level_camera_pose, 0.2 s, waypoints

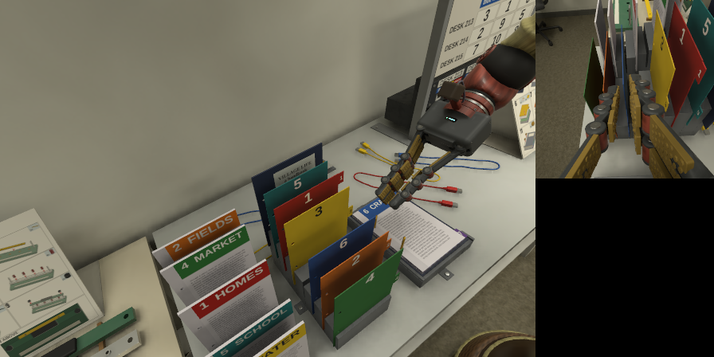R 167 365 340, -72 53 -44, -51 2 86, 12. Base. Camera 630, -10 65 75, 99 15 0
R542591335428553456449502586012 B500500500

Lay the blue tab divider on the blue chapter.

R535595330428552455448502586012 B500499500
